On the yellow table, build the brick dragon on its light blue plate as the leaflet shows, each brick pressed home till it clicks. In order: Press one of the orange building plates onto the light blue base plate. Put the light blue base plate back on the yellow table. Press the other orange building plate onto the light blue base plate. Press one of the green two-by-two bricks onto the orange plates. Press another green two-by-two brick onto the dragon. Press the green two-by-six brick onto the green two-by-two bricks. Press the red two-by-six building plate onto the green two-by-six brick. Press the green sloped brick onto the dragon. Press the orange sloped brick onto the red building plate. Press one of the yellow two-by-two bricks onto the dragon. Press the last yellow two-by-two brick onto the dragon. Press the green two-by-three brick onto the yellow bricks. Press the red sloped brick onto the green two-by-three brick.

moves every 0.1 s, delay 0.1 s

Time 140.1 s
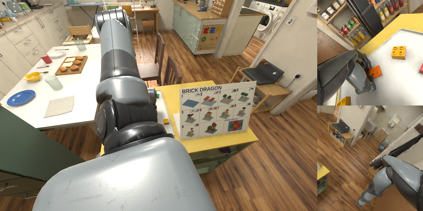C549 R636547270500600501594500533096t517487622i529606623m506607625r482607621e599539183 L486659343500600500488500599011t517474608i525436610m506456570r487460561e467529352 E571549

L500501500t500498499i500503498m500500499r500500499
Lt501500500i500500499m500500502r500500502
L500502500t500501500i500499500
Lt500503500i500498500
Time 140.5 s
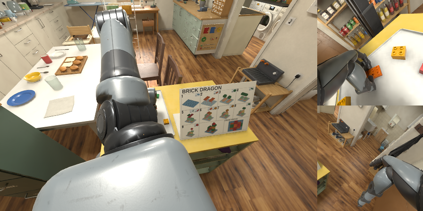C549 R636547270500600501594500533096t517487622i529606623m506607625r482607621e599539183 L486659343500600500488500599011t517473607i526436610m506456568r487460560e467529352 E571549

L500501499t500504501i500498500
Lt500504501i500497500
Lt500508502i501492500m500500502r500500502
Lt500509502m500500503r500500503
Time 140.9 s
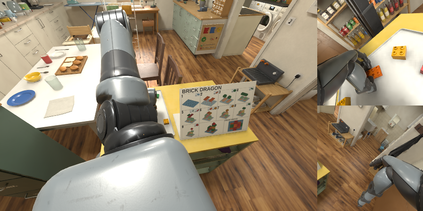C549 R636547270500600501594500533096t517487622i529606623m506607625r482607621e599539183 L486659343500600500489500599015t518476607i526433610m506456570r487460562e467529353 E571549

Lt500498501i500506499m500500505r500500505
L500501503500499500500t500489500i499512499
L500501503t500495500i499512499
Lt500498499i500501499
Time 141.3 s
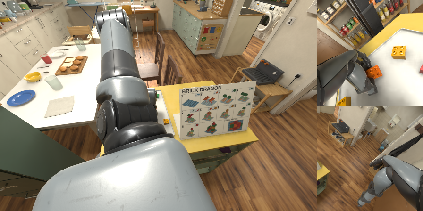C549 R636547270500600501594500533096t517487622i529606623m506607625r482607621e599539183 L486659344500600500488500599016t518477608i526435609m506456574r487460566e467529353 E571549

Lt500498499i500502497m500500497r500500498
Lr500500497
Lt501495499i500505498m500500497
Lt500495499i499506498m500500497r500500497
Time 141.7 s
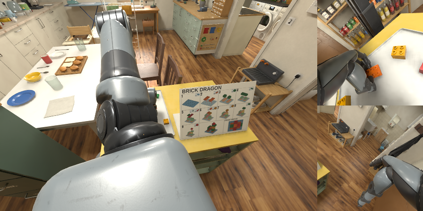C549 R636547270500600501594500533096t517487622i529606623m506607625r482607621e599539183 L486659344500600500488500599012t518474606i526436608m506456573r487460565e467529353 E571549

Lt500495499i499507498m500500497r500500497
Lt500494499i499508497m500500497r500500497
Lm500500497r500500497
Lt501493498i499509497m500500497r500499498
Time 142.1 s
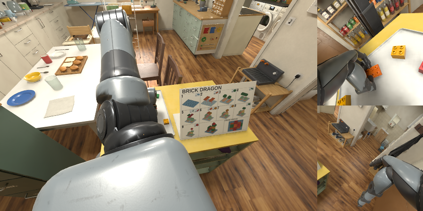C549 R636547270500600501594500533096t517487622i529606623m506607625r482607621e599539183 L487659344500600501488499599011t517473607i526436609m506456569r487460561e467529353 E571549

Lt501492497i499509496m500500497r500499498
L500500500
L500493502500499500500t501491497i499510495m500499498r500499498
L501487508500495500500
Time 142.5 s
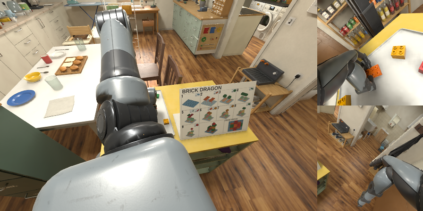C549 R636547270500600501594500533096t517487622i529606623m506607625r482607621e599539183 L486659344500600500488499599011t517473607i525436609m506456566r487459559e467529352 E571549

L502486522500488500500
L504488536499481500500t502490495i499508497m500500499r500499499
L506491546500476500500
L509494552500473500500
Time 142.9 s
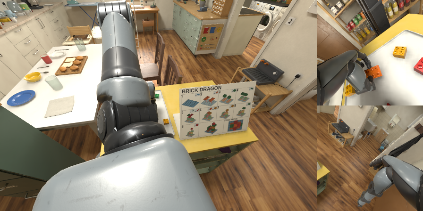C549 R636547270500600501594500533096t517487622i529606623m506607625r482607621e599539183 L487653353500600500471500596011t516473608i525438608m506455564r487458557e469524352 E571549

L512496554500472500500
L516496553501472500500
L519497552501471500500
L522498551501471500500
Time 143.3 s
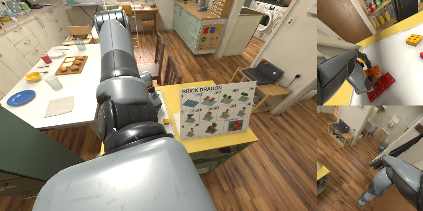C549 R636547270500600501594500533096t517487622i529606623m506607625r482607621e599539182 L493651375500600499435500576010t516473608i525437608m506455564r486457557e466530352 E571549

L524499551501471500500
L526499550501472500500
L529500548501472500500
L531501547501471500500
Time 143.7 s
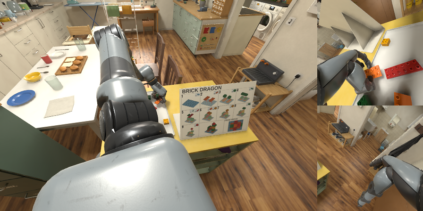C549 R636547270500600501594500533096t517487622i529606623m506607625r482607621e599539183 L503650397500600499410500543010t516473608i525437608m506455564r486457557e461540354 E571549

L532502544501471500500t503490495i499508498
L532503540502471500500
L529505533502472500500
L523508524501475500500
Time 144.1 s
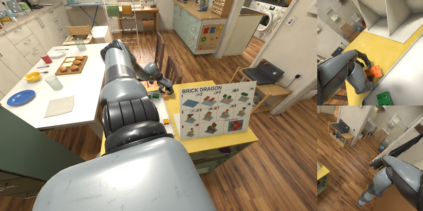C549 R636547270500600501594500533096t517487622i529606623m506607625r482607621e599539183 L515650416500600499400500501011t516473608i525437609m506455564r486457557e462552355 E571549

L515510514501482500500
L507510506502490500500
L502507502502495500500
hold
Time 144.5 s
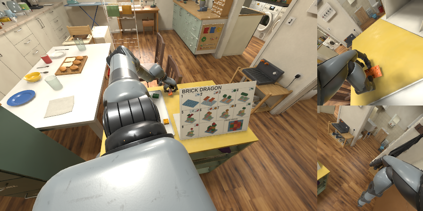C549 R636547270500600501594500533096t517487622i529606623m506607625r482607621e599539183 L522654423500600499403500474011t516473608i525437609m506455564r486457557e465557356 E571549

Lt504490494
hold
L500497499
L499491499
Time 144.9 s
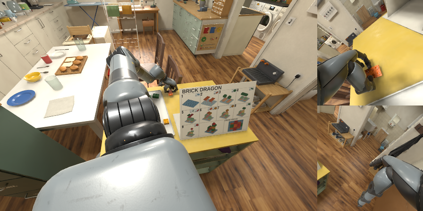C549 R636547270500600501594500533096t517487622i529606623m506607625r482607621e599539183 L522655424500600500404500472011t517473608i525437609m506455564r486457557e465557356 E571549

L493486496500501500500
L482486487500503500500
L472489477500504500500
L467493467499506500500
